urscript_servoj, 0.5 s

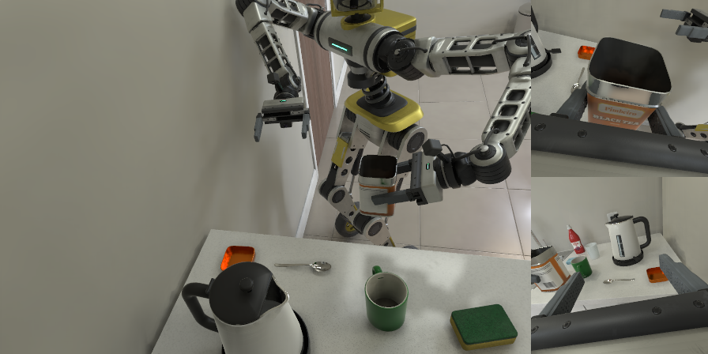R joints 126 -7 -128 103 -8 -46 -32, 464 214 218, 61 79 -9, 79 -61 0, 110. L joints 43 112 -63 90 1 63 -99, 375 478 175, 63 -68 -37, -73 -68 0, 73. Torso joints 415. Camera 785 940 768, -25 -72 -65, -86 48 -19
servoj([2.2018, -0.1307, -2.2277, 1.7977, -0.1363, -0.8046, -0.5568]) # right
rq_move(0) # right
servoj([0.7482, 1.9583, -1.1073, 1.5749, 0.0124, 1.1017, -1.7363]) # left
rq_move(85) # left
set_torso([0.415])

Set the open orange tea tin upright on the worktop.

servoj([0.7374, 1.7357, -1.2472, 1.0525, 0.0140, 1.4530, -1.9165]) # left
rq_move(109) # left
